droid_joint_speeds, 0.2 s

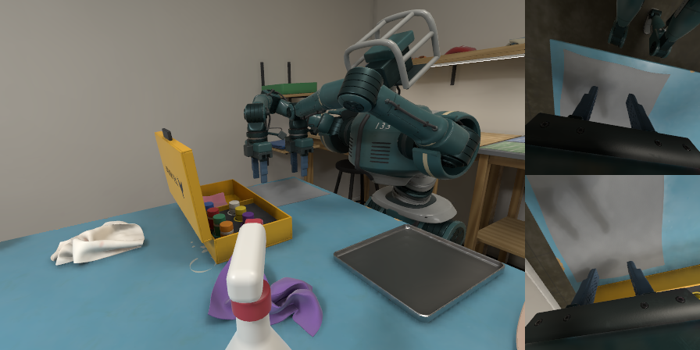R joints 120 34 -110 99 -66 84 -122, 453 -136 71, 0 0 -100, -3 100 0, 50. L joints 122 -10 -99 91 -58 77 -83, 297 -140 64, 0 0 -100, -3 100 0, 50. Torso joints 259. Base. Camera 792 668 338, -38 -88 -29, -91 41 -6

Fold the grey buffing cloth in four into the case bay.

[-0.20, 0.01, -0.11, 0.10, -0.20, -0.23, 0.07, 0.54, -0.15, -0.08, -0.16, 0.05, -0.15, -0.18, 0.07, 0.54, -0.001, 0.000, 0.000, 0.00]
